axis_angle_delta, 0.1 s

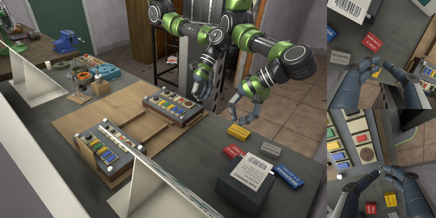R 266 189 94, 0 0 -100, -95 30 0, 8, tips 0 -13 145, 12 12 147, -12 13 147. L 371 377 129, 18 -17 -97, 19 -96 20, 5, tips 0 12 146, 12 -10 147, -12 -10 147. Base. Camera 941 479 558, -66 -48 -59, -57 82 -3

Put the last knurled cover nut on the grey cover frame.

right position: 0.1 -0.1 -0.3; rotation: -0.33 0.92 0.21 0.1; gripper: 0.0; thumb: 0.0 0.5 -0.2; index: 0.0 -0.5 -0.2; middle: 0.0 -0.3 -0.1
left position: 0.0 0.0 0.0; gripper: 0.5; thumb: 0.0 0.0 0.0; index: 0.0 0.0 0.0; middle: 0.0 0.0 -0.1
base: 0.0 0.0 0.0
